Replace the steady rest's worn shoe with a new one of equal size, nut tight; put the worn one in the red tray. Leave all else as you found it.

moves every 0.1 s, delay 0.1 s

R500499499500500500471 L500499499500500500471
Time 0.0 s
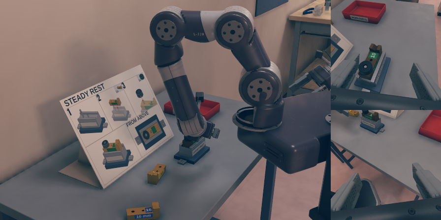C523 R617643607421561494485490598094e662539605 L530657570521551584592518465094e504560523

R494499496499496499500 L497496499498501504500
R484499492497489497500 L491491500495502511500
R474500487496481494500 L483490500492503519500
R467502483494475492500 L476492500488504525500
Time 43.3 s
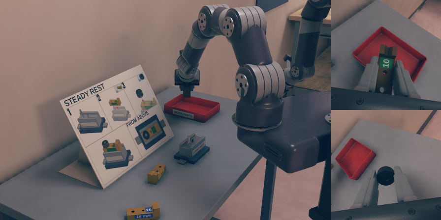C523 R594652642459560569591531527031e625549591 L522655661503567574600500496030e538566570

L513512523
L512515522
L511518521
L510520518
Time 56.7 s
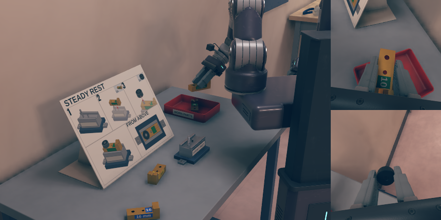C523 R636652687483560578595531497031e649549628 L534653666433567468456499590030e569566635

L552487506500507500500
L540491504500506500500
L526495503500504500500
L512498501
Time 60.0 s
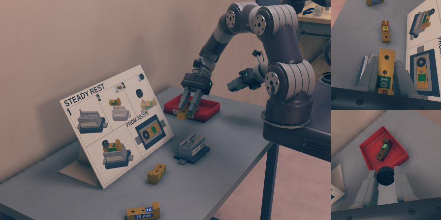C523 R567652651438560550576531557031e613549614 L517648588461567437415500553030e560565575

hold
hold
L501510500
L502520501
L502523501
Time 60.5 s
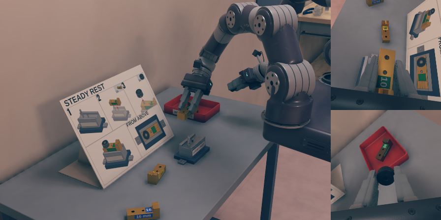C523 R567652651438560550576531557031e613549614 L517650588461567437415500553030e560566575

L502518501
L502510499
hold
hold
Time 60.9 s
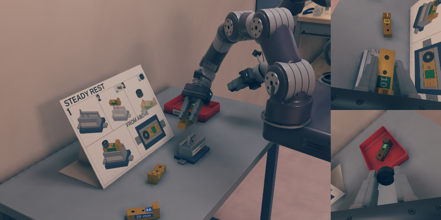C523 R567652651438560550576531557031e613549613 L518658588461567437415500553030e559572578

hold
hold
hold
L505499490501500499500
L509500481
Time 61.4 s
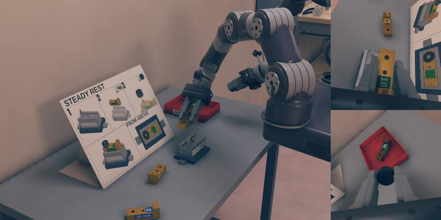C523 R567652651438560550576531557031e613549614 L518658588461567437415500553030e559572577

L510501478
L509502483
L505502490
L503502496
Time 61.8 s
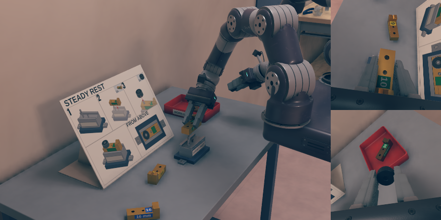C523 R567651651438560550576531557031e613549614 L521659581461568438415500553030e561569574

L501503499
L501504499
L501504499501500500500
L501503499
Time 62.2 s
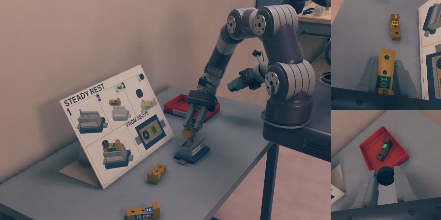C523 R567652651438560550576531557031e613549614 L521662580461568438415500553030e560570574

L501501499
hold
hold
hold
hold
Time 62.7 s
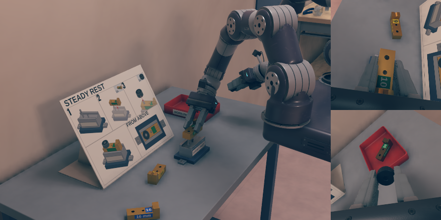C523 R567652651438560550576531557031e613549614 L521663580462568438415500553030e560570574

hold
L501498498
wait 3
L500503499
L500507498500500499500
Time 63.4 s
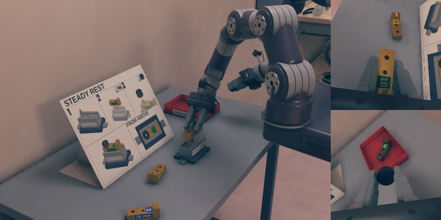C523 R567652651438560550576531557031e613549614 L522663580462569438415500553030e560570574

L501509498
L500508498501500499500
L500507498
L500505498
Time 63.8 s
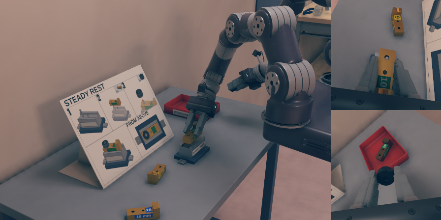C523 R567652651438560550576531557031e613549614 L521667580463570439415501553030e560573575

L500504498
L499503498500499500500
L500502498500500500500
L501503497500502500500
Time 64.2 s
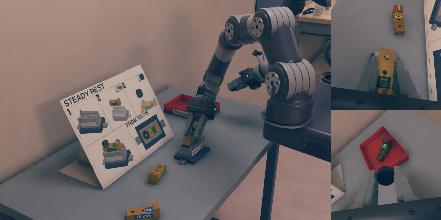C523 R567652651438560550576531557031e613549614 L521669580463569438415501552030e559575576

L501504497
L501505498500499500500
hold
hold
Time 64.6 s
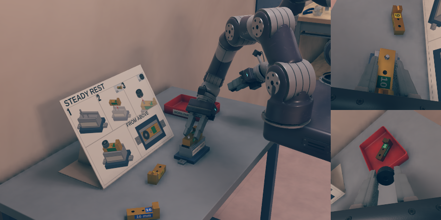C523 R567651651438560550576531557031e613549614 L522669580462568438415501553030e559575576

hold
hold
L500501498502500500500
L500498499503500499500
hold
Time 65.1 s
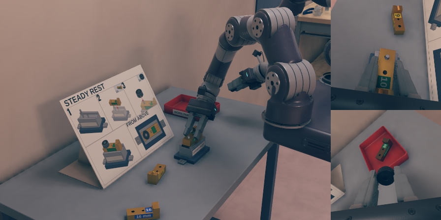C523 R567652651438560550576531557031e613549614 L522669580462569438415501553030e559575576

hold
L501498499501499500500
L500498500
L500498500500499500500
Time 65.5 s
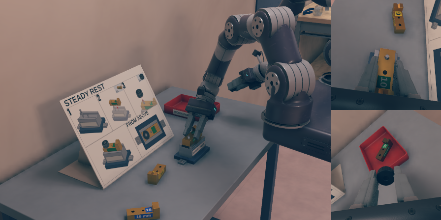C523 R567651651438560550576531557031e613549613 L521670580463571440415501553030e559574575

hold
L501499499500501500500
L502499498500502500500
hold
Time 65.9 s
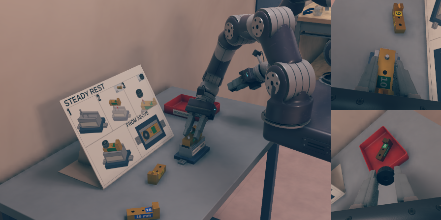C523 R567652651438560550576531557031e613549614 L521670580463571440415501553030e559574575

hold
L502498499500500500500
L501498499
L501500499499499500500
L501501499499499501500
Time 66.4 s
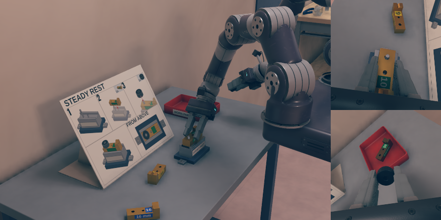C523 R567652651438560550576531557031e613549613 L521670580463571440415501553030e559574575

L501502499499500501500
L501502500
hold
hold
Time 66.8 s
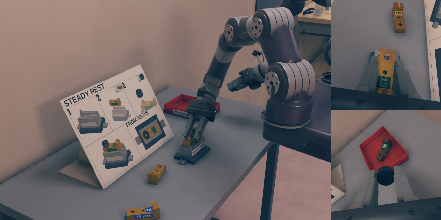C523 R567652651438560550576531557031e613549613 L522671580462569438415501553030e559576576

hold
L500501499501500499522
hold
hold
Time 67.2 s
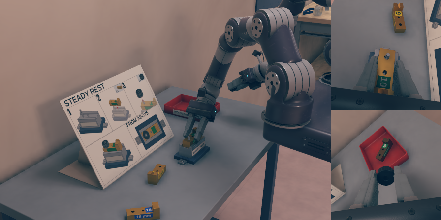C523 R567652651438560550576531557031e613549614 L521671580462569438415501553048e559576576

L501499499
L501497499
L501492499
R497498493499498498500 L500486498
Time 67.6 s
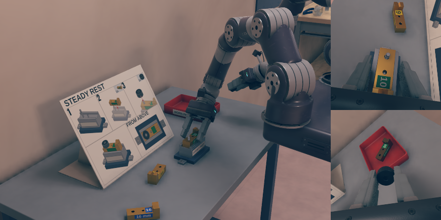C523 R567652651438560550576531557031e613549614 L522671580463570439415501553052e559576576

R490498482497494495500 L499479496500499500500
R481500469495489491500 L495473489500496500500
R474502459493485487500 L490468478500491500500
R471504453493482484500 L485466468500487500500
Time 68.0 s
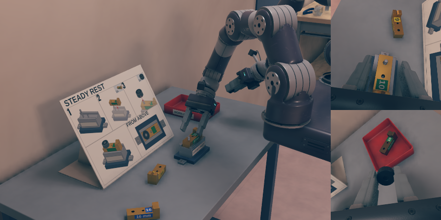C523 R563652645438566543573528562031e612546610 L521663579464570438414501551052e559569573

R471505451493482484500 L482466464499485500500
R471505451493482484500 L481467462499485500500
R472506452494482483500 L481467462499485500500
R475505457496484485500 L484470465499486500500
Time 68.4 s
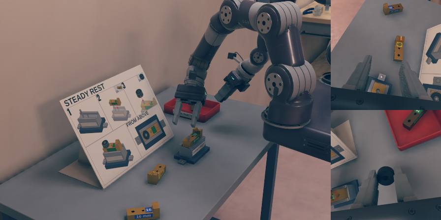C523 R551654626448583522562519577031e606542603 L514650565477570433406501533052e553559564

R480504464497487488500 L487476471499488501500
R483503470497489490500 L489480476499489501500
R483502470498490490500 L489480477499490500500
R479503463498488488500 L486475472499488500500
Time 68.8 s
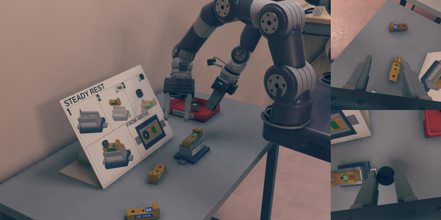C523 R542657611462592509548512587031e598543598 L507639552489570430401501516052e548552555

R475505457498486486500 L483472465499485500500
R473506454498486485500 L481470462499484500500
R473506455499486485500 L481470462499484500500
R474506456500487486500 L481470463499484500500
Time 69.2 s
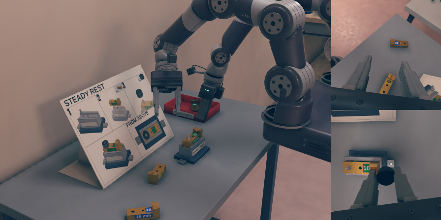C523 R532659595480598502533505594031e588549591 L500629539504570429400501496052e543547547

R476506460500488488500 L483472465499485501500
R483505470499491491500 L487479474499489501500
R490504482499494495500 L493487484499493500500
R496502492 L498494493
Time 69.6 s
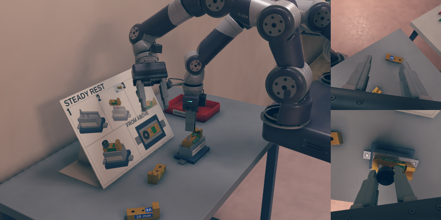C523 R522662579499600500518500598031e577561583 L492618525518570431403501475052e538545539

L501497498499499501500
hold
hold
hold
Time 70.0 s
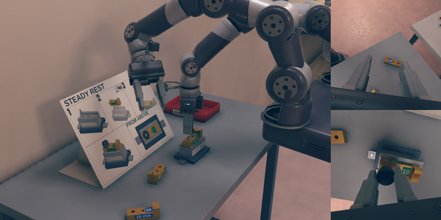C523 R520662577500600500515500599031e576563582 L492617523520570431404501472052e537545538

hold
L501499501
hold
hold
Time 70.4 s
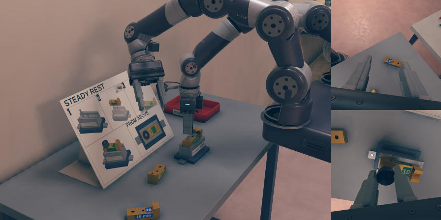C523 R520662576500600500515500599031e576563582 L492617523520570431404501472052e536545538

hold
R502504500500499500500
R503509500500497500500
R503509501
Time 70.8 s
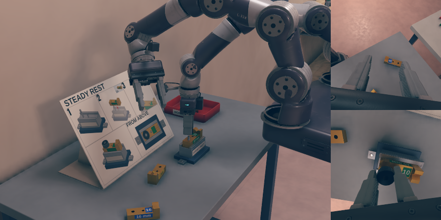C523 R520664576501600500514500599031e576564582 L492617523520570431404501472052e536545538

R502506501
R501505500
R501505500
R501505500
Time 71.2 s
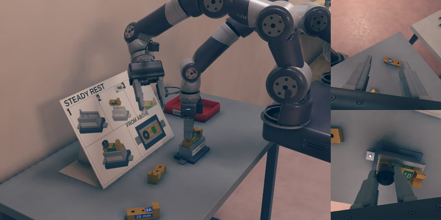C523 R521667577501600500513500599031e575566582 L492617523520570431404501472052e536545538

R502505500
R502503499
hold
hold
R502503499500522500500
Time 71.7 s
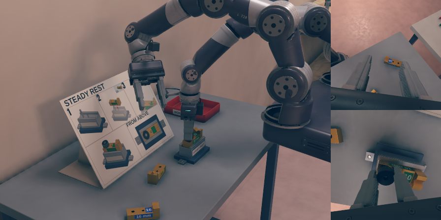C523 R521668577500600500513500599031e574567582 L492617523520570431404501472052e536545538

R502504499500544500500
R502504499500554500500
R501504499500554500500
R501504499500554500500
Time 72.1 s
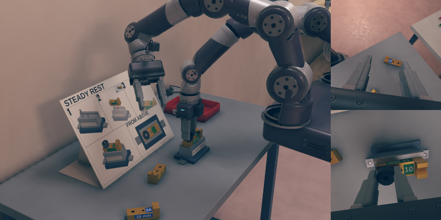C523 R521668577500600500559500581031e574567581 L492617523520570431404501472052e536545538

R501504499500553500500
R501504499499553500500
R501504499499554501500
R501504499500554501500
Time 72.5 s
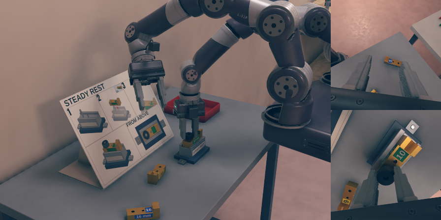C523 R521668577500600500599499517031e574567582 L492617523520570431404501472052e536545538

R501504499500554500500 L501499500
R501504499499553500500
R501504499499553501500
R501504499499553501500
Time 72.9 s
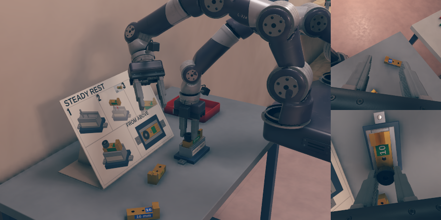C523 R521668577500600500582500443031e574567581 L492617523520570431404501472052e536545538

R501503499499553500500
R501503499499554500500
R501503499499554500500
R501503499499553500500
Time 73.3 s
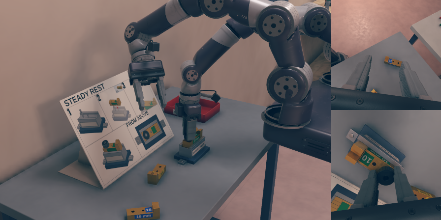C523 R521668577500600500519500402031e574567581 L492617523520570431404501472052e536545538

R501503499499553500500
R501503499499553501500
R501503499499554501500
R501503499499554501500
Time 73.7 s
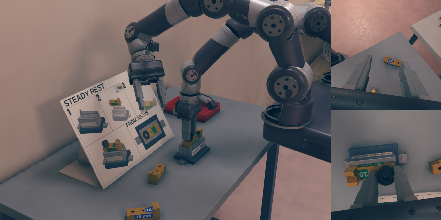C523 R521668577500600501445501416031e574567581 L492617523520570431404501472052e536545538

R501503499499554501500
R501503499499553501500
R501503499499553501500
R501502499499554501500
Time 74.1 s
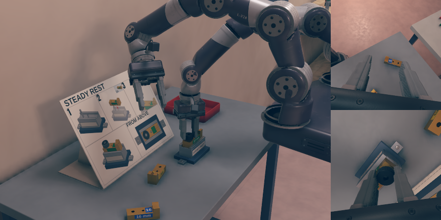C523 R521668577501600501402501478031e574567581 L492617523520570431404501472052e536545538

R501501500499556501500
R501500500499555501500
R501499499500555501500
R501497499500555501500
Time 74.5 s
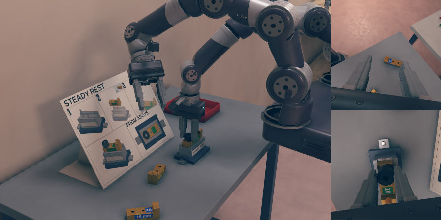C523 R521668577501600500416500554031e574567582 L492617523520570431404501472052e536545538

R501497499500552501500
R501496499500533501500
R501496499500513501500
hold
